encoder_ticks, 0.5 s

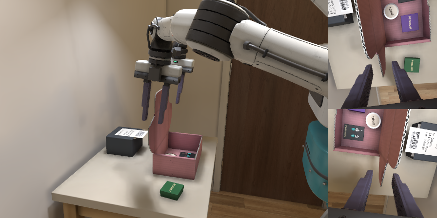R joints 97 29 -80 64 87 -99 -64, 604 -217 1026, 11 2 -99, 98 15 12, 40. L joints 111 8 -103 64 107 -87 -28, 564 41 1026, 11 1 -99, -98 -15 -11, 40. Torso joints 343. Base. Camera 252 698 1258, 37 -89 -27, -92 -39 2
3154,2380,1135,2780,3038,925,1323,40,3307,2143,874,2775,3266,1057,1730,40,343,0,0,2048

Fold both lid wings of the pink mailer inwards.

3126,2382,1130,2786,3029,940,1326,40,3279,2147,870,2787,3251,1076,1738,40,343,0,0,2048
